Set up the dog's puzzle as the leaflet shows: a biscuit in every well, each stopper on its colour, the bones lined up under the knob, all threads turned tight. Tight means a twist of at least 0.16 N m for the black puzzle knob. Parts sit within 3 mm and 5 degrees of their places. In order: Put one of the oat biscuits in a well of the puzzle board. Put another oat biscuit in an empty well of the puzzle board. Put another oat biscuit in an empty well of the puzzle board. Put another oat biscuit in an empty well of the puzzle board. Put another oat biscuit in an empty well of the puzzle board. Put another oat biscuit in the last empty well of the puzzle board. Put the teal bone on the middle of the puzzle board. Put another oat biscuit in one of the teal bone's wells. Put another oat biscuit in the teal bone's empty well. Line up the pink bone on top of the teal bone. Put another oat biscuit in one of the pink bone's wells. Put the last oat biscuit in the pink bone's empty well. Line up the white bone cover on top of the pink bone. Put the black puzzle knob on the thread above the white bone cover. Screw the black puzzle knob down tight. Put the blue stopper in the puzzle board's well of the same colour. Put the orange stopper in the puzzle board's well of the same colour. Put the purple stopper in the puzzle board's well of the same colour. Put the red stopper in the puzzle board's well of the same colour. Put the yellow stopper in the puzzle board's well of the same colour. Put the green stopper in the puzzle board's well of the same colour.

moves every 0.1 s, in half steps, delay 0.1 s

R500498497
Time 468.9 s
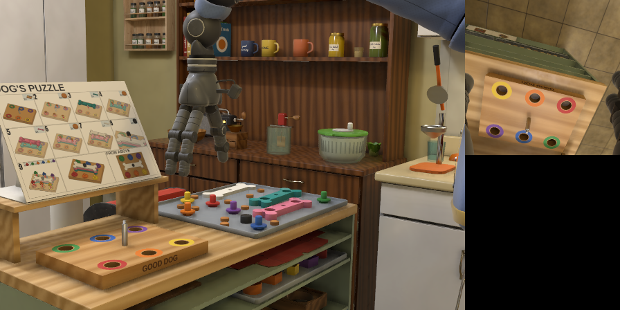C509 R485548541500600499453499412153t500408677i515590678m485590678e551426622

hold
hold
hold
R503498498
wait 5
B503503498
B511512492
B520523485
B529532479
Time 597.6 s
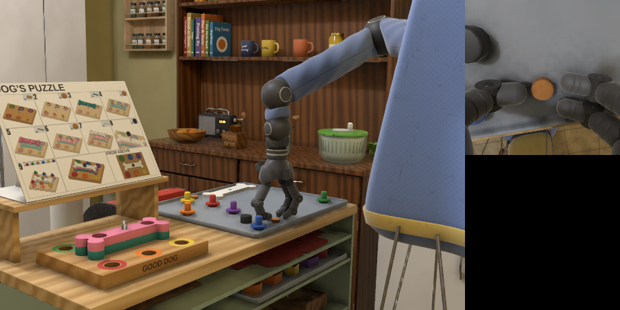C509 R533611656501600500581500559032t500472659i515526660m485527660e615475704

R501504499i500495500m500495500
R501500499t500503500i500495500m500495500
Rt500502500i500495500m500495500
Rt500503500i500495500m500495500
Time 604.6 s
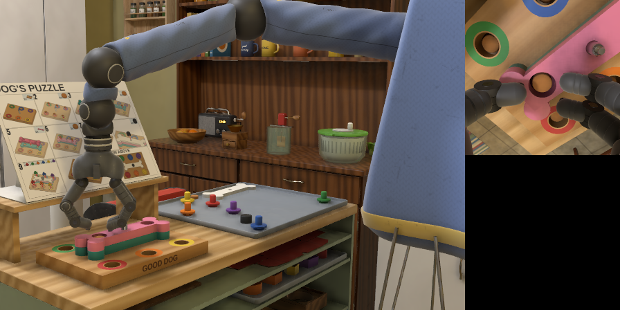C509 R429588563500600500599500512032t500472659i515526660m485526660e512465625

R565472562500510500500
R575490572500510500500
R580504576499512499500e556496586
R578506572499512499500e557492579
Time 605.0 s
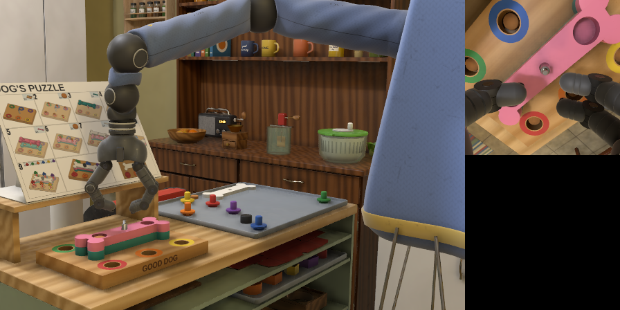C509 R442584576499600500600501506032t500472659i515526660m485526660e523461644

R578506572500512497500e558470566
R578506572500510497500e560470562
R577506573501512499500e564488569
R577508573500512500500e568504573
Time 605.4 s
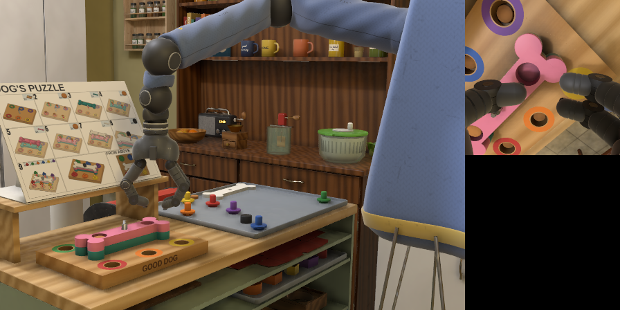C509 R461586594499600500600501496032t500472659i515526660m485526660e537456659

R573506577499512499500e570506569
R567506580500512497500
R561506583500512497500
R556508586501512499500
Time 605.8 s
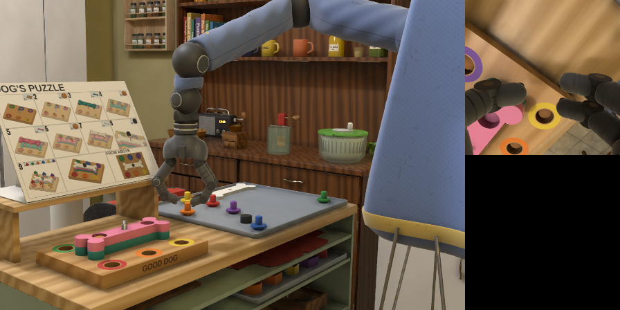C509 R475588609499600500599501488032t500472659i515526660m485526660e553457674

R550508592501512499500e572510555
R544508595500512500500e571508548
R534506599500514500500e570506543
R526506599500514500500e562510536
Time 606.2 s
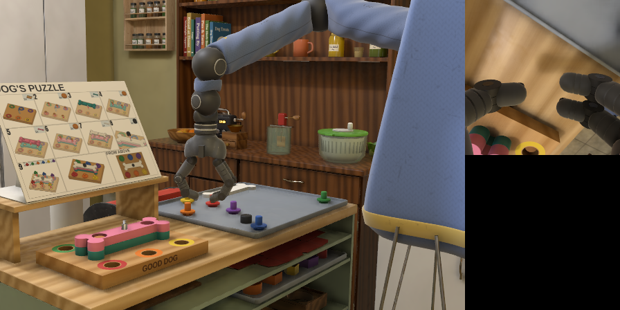C509 R486591633499600500597501478032t500472659i515526660m485526660e570458685

R517506602501514499500e557526536
R512506602501512499500e554530534
R505508603500512500500e541522524
R498506605501512501500
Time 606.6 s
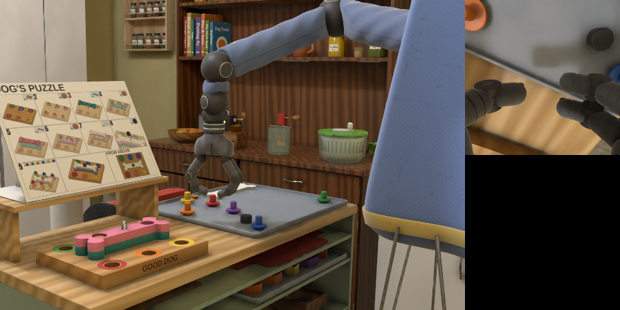C509 R488592653500600499595500470032t500472659i515526660m485526660e581463692

R489504602503512500500
R485506603503512500500
R479506601503512500500
R476504601501512501500
